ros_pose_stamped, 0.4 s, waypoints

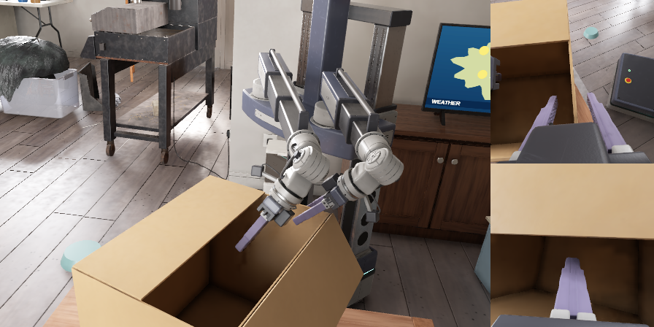R 652 484 797, 50 -28 -82, -83 -43 -36, 0. L 472 487 819, 28 -63 -72, -92 -40 0, 48. Camera 1157 1137 1382, -55 -72 -42, -80 59 4
right_pose: {position: {x: 0.6521, y: 0.4835, z: 0.7969}, orientation: {x: -0.790, y: 0.534, z: -0.301, w: 0.025}}
right_gripper: {position: 0.0000}
left_pose: {position: {x: 0.4719, y: 0.4871, z: 0.8191}, orientation: {x: 0.777, y: -0.508, z: 0.310, w: 0.204}}
left_gripper: {position: 0.0480}

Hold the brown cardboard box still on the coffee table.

right_pose: {position: {x: 0.6522, y: 0.4835, z: 0.7969}, orientation: {x: -0.790, y: 0.534, z: -0.300, w: 0.024}}
right_gripper: {position: 0.0003}
left_pose: {position: {x: 0.4712, y: 0.4874, z: 0.8195}, orientation: {x: 0.777, y: -0.508, z: 0.311, w: 0.204}}
left_gripper: {position: 0.0080}
